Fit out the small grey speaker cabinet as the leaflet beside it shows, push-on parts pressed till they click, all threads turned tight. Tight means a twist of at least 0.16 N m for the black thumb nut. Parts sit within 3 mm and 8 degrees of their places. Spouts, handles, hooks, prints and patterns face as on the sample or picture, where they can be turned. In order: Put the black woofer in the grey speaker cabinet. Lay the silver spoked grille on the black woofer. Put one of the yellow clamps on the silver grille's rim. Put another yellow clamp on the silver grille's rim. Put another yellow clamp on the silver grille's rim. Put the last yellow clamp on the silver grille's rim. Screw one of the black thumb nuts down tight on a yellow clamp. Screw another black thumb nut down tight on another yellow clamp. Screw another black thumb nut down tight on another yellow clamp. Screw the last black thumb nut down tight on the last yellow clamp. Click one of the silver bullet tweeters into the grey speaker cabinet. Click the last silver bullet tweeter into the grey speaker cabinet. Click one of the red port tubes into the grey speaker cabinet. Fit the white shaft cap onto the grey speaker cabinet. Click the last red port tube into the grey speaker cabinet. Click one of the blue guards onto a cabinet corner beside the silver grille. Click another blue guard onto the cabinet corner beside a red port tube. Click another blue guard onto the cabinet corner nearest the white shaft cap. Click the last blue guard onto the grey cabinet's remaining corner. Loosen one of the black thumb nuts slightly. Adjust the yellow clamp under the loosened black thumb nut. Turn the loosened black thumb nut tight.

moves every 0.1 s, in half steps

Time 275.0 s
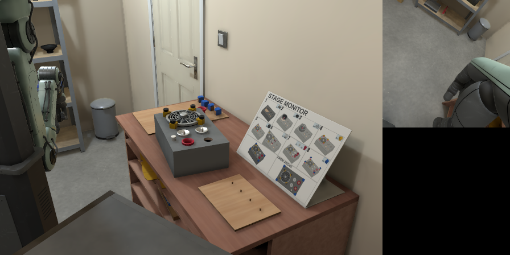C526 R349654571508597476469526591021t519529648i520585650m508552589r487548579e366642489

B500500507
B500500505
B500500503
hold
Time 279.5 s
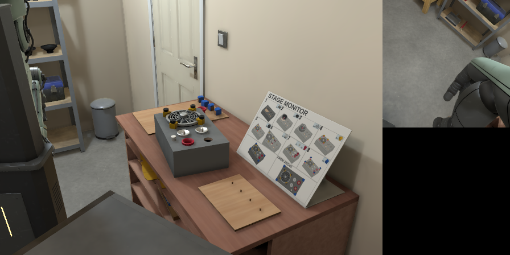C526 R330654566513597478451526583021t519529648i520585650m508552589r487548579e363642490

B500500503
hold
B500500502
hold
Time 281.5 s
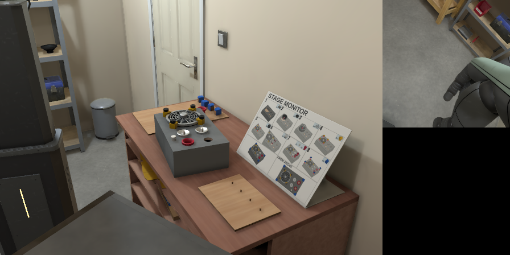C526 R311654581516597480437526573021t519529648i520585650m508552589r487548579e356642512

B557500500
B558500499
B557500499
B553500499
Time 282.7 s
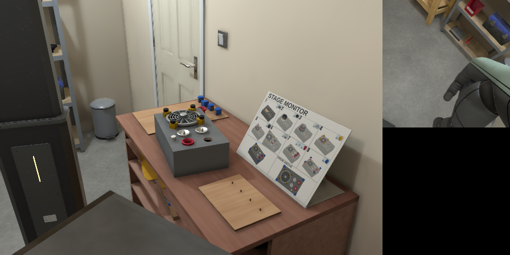C526 R302654626516597480438526574021t519529648i520585650m508552589r487548579e346642557

B502500479
R501502504 B503500473
R502500502 B504500467
B505500462
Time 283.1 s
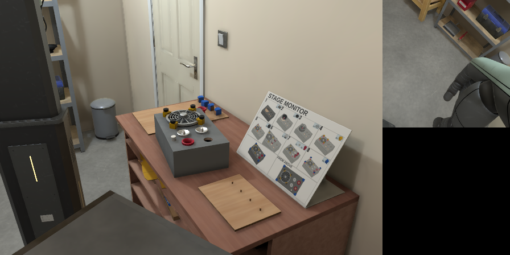C526 R308654631514597479444526579021t519529648i520585650m508552589r487548579e347642558

B505500456
B505500451
B506500447
R502500500 B507500443
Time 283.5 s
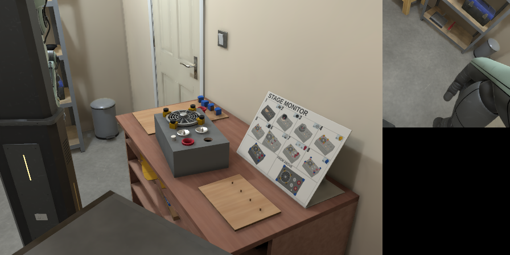C526 R321654638511597477456526586021t519529648i520585650m508552589r487548579e349642560

B507500439
B507500436
R500500500 B508499435
B508499433
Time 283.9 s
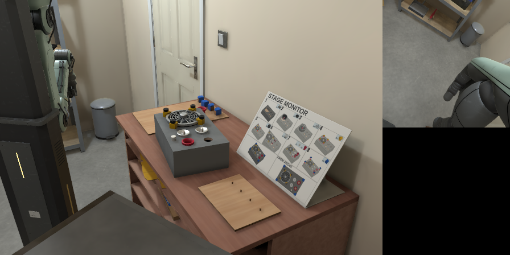C526 R340654644506597475473526593021t519529648i520585650m508552589r487548579e352642563

B508499432
B508499432
B508499433
B508499434
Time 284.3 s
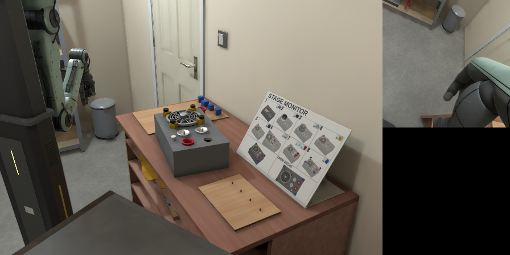C526 R361654647501597474493526596021t519529648i520585650m508552589r487548579e355642565

B508499436
B507500438
B506500441
B506500444
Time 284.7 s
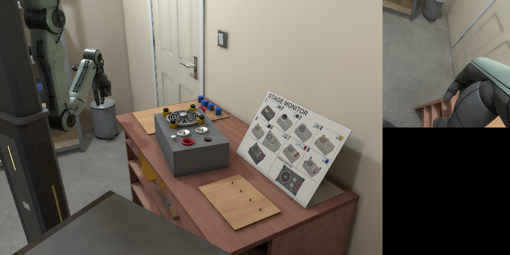C526 R380654646496597475512526596021t519529648i520585650m508552589r487548579e359642566

B506500448
B506500453
B505500458
B504500464
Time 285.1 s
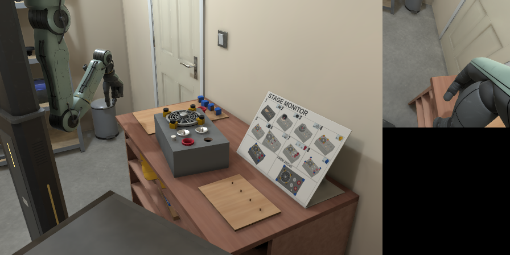C526 R395654643492597475526526593021t519529648i520585650m508552589r487548579e362642567

B503500470
B503500476
B502500482
R499500502 B502500488
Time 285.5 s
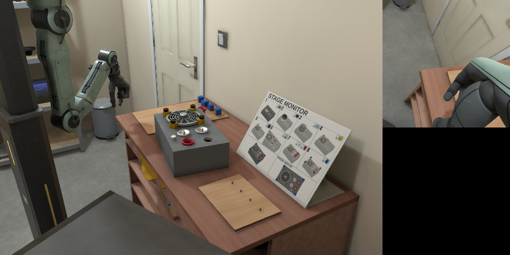C526 R402654640491597476533526591021t519529648i520585650m508552589r487548579e363642567

hold
hold
hold
Rt500499501i500501501m500500501 B500500500
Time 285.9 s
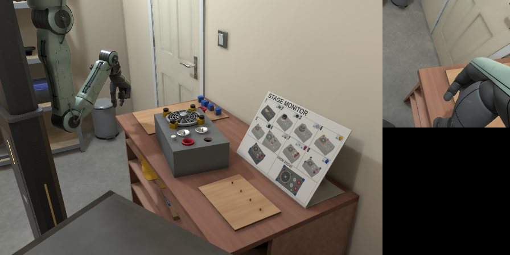C526 R403654640490597476534526591021t519529648i520585650m508552589r487548579e364642567

Rt500491502i501509502m500502508
Rt500477503i504522503m498513537
Rt500467500i507532500m499546555
Rt500470496i507528497m500569545
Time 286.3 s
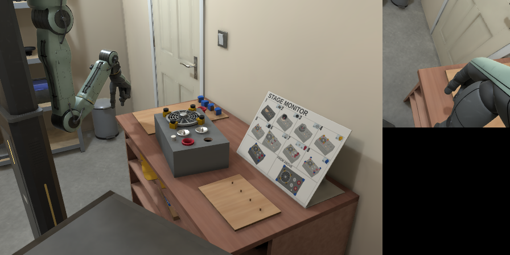C526 R403654640490597476534526591064t519505651i524609653m506568630r487548579e364642567

Rt500482496i507517496m502548521
Rm502526502
Rm501511500
Ri501504499
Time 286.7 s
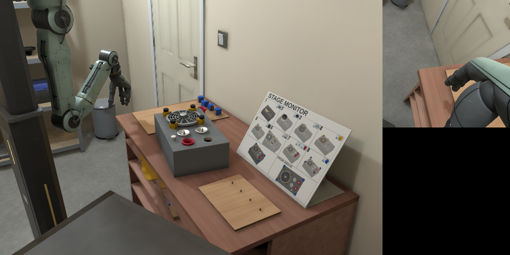C526 R403654640490597476534526591115t519488648i530621650m508622650r487548579e364642567

Rm500504500
R507494501500502500500
R522484502501506498500
R546478504503510500500t500508501i500496500m500497499
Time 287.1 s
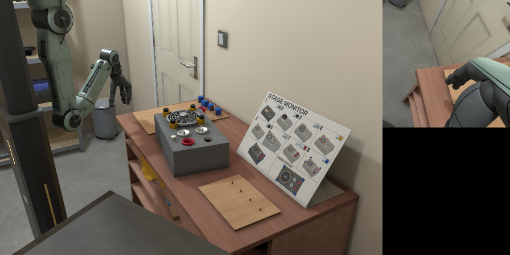C526 R405653640490597477536525590115t519487647i531625649m508626650r487548579e365642568

R576478508504516498500t500511501i500492501m500493500
R596482509505522497500t500513501i500491500m500491500
R603488509505526497500t500511500i500495498m500490500
R605492511505526497500t500511500m500489500
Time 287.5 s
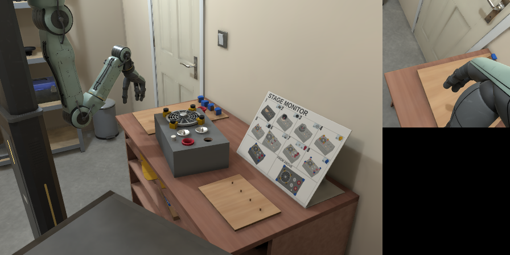C526 R424649642488598482550521584093t519502649i530612651m508616650r487548579e373642578

R608494510505528494500t500510500i501496499m500489500
R608498510506528492500t500506500i501493500m500489500
R608500510506530492500t500504500i500490500m500490500
R608500510505530491500t500503500i500490500m500495500
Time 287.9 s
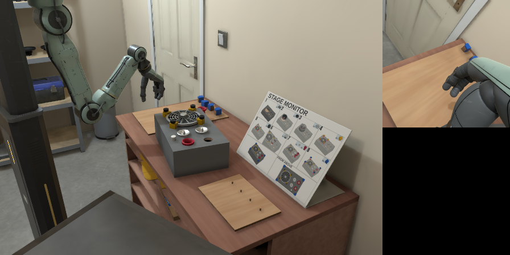C526 R448648644488599489567516572073t519511649i531604650m508601650r487548579e384640585

R606502512505530491500t500503500i500495500m500495500
R606504512505530491500t500503500i500496500
R605506511505530491500i500499500m500498500
R605508511505530491500t500507500i500495500m500497500r500500498
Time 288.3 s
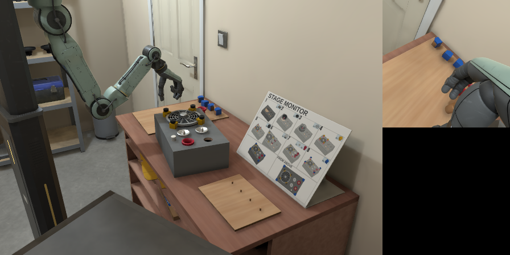C526 R471649647491599495582511556064t519515649i531598650m508597650r487548579e395637590

R606510512505530491500t500501500i500499500m500499500r500500501
R606512512503528490500r500500501
R604514512503526490500i500501500m500501500
R601520513502526491500
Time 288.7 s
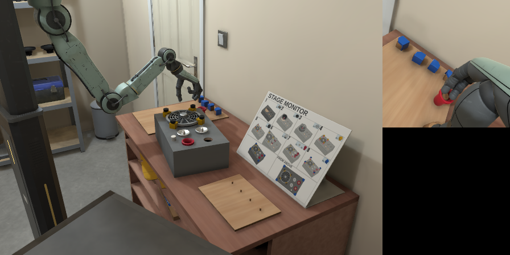C526 R495651649495600499593505537061t519516649i531596650m508596650r487548580e405632595

R595526510502524491500
R571532509502518491500
R536536506501510493500
R512528504501506496500
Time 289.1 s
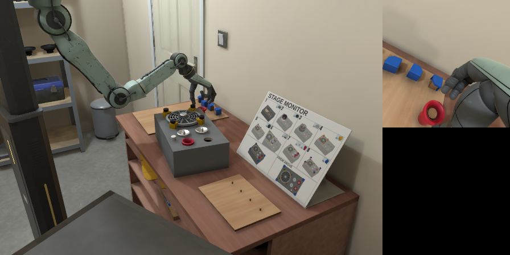C526 R510658651499600500597501525062t519516649i531597650m508596650r487548580e412628598

R499514502
hold
hold
hold
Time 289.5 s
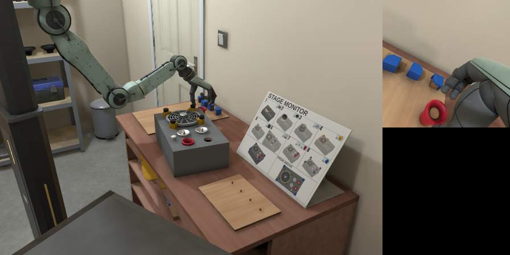C526 R510660651500600500597500523062t519516649i531597650m508596650r487548580e411628598

R500510503
R500520503
R500526500
R500526500t500502500i500498500m500498500
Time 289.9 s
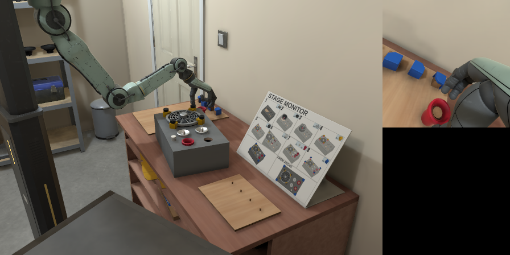C526 R510663651500600500597500523062t519516649i531597650m508596650r487548580e411629598

R500522500i500499500m500499500
R500518500t501508500i500496500m500497500r500500498
Rt500502500i500498500r500500499
R500502500t500506499i500496499m500496499r500500499
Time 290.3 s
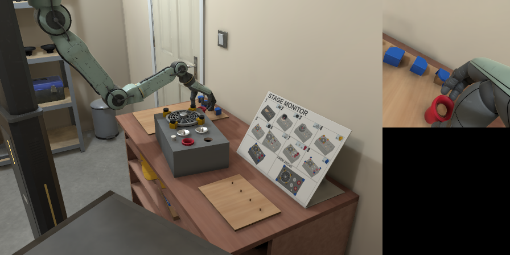C526 R510667651500600500597500523053t520521649i531593650m508593650r487548579e410629597

Rt499498500i500499500m500499500r500500501
Rt500502500i500497500m500498500
Rt500503500i500496500m500496500
Ri500495500m500496500
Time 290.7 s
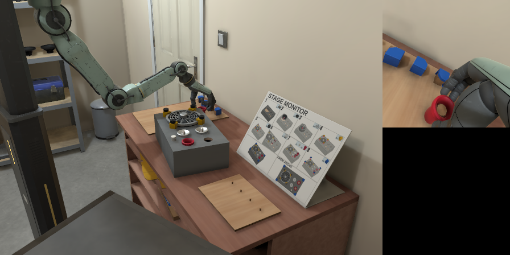C526 R511667651500600500597500523047t520524649i531589650m508589649r487548580e410629597

Rt500504500i500496500m500496500
Rt500499500i500496500m500496500
Rt500502500i500499500m500499500
Rt500510498i499497499m500497499r500500498
Rt501518497i499494499m500495499r500500496
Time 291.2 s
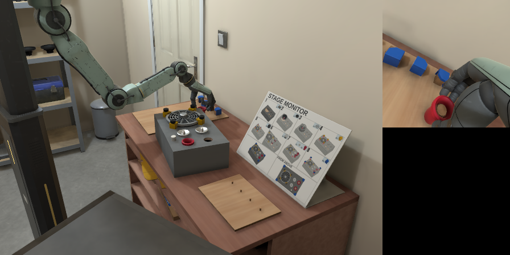C526 R511667651500600500597500523044t520524649i531587650m508587650r487548579e410629597

Rt501519496i499492499m500492498
Rt502518496i499490498m500491497r500500496
Rm500490497r500500497
Rr500500497
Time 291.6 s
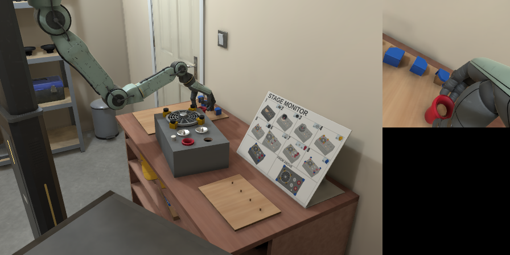C526 R511667651500600500597500523041t520526648i531586650m508587649r487549574e410629597

Rt501518496r500501497
R500492500
R500476500r500501497
R500452500
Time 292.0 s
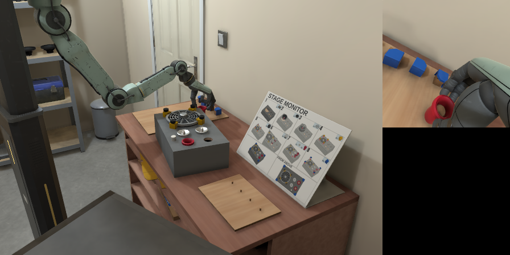C526 R511665651500600500597500523041t520526648i531586650m508587649r487550571e410629597

R500430500r500501497
R501416493
R499410479498502499500
R500416456
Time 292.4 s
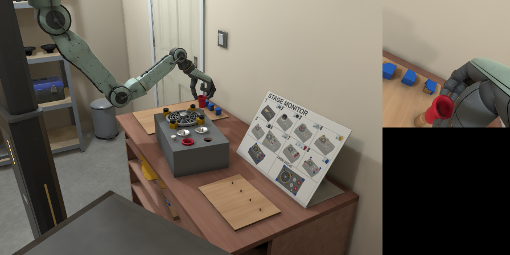C526 R510648649501600500597499523041t519526648i531586650m508587649r487551568e414627599

R503428433500502500500
R503444414500504503500
R502456406
R503464402499502502500
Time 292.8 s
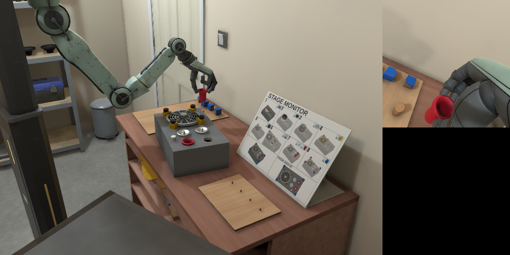C526 R511635632501600500598499521041t519526648i531586650m508587649r487551568e417627593

R504470400499504502500
R504476400
R503480399500502500500
R503484399500504500500
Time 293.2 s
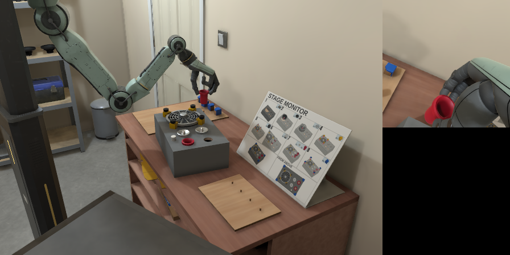C526 R511629610501600501598499519041t519526648i531586650m508587649r487551568e419627584

R503486399
R503488399499502502500
R503492399497504500500
R501494398
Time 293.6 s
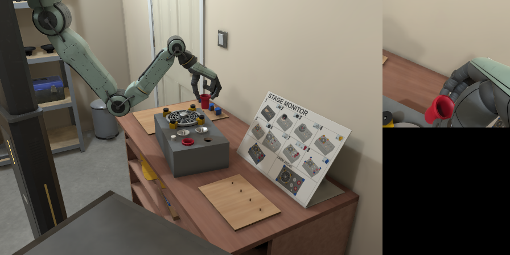C526 R512626588501600500599499516041t519526648i531586650m508587649r487551568e420628575

R501498398500504500500
R503500399
R503504399499502502500
R503508399497502500500
